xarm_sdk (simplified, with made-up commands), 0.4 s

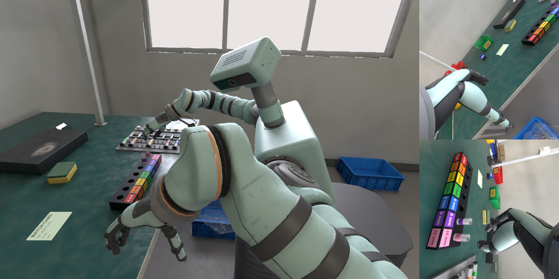R 589 -68 122, 53 -23 -82, 57 81 14, 14, tips 13 21 104, 13 58 105, 5 37 62. L 355 434 194, 0 0 -100, -100 0 0, 81, tips 13 10 103, 18 -89 104, 3 -90 105. Base. Camera 224 648 494, 17 -88 -44, -98 -19 1
right.set_servo_cartesian([588.6, -67.5, 122.5, 170.3, 33.8, 139.4])
right.set_gripper_position(149)
right.move_thumb(13.0, 20.6, 104.2)
right.move_index(13.0, 58.1, 105.2)
right.move_middle(5.2, 36.6, 61.9)
left.set_servo_cartesian([354.8, 434.3, 193.5, 179.9, -0.1, -90.1])
left.set_gripper_position(850)
left.move_thumb(12.7, 10.3, 103.3)
left.move_index(17.8, -89.0, 104.3)
left.move_middle(3.4, -89.5, 105.3)
base.move(0.0, 0.0, 0.0)

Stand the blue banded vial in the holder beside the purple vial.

right.set_servo_cartesian([574.4, -127.7, 118.8, 167.2, 8.2, 125.4])
right.set_gripper_position(152)
right.move_thumb(12.8, 21.2, 104.2)
right.move_index(12.9, 57.9, 105.1)
right.move_middle(5.1, 36.5, 62.2)
left.set_servo_cartesian([355.1, 434.0, 193.7, 179.9, -0.1, -90.0])
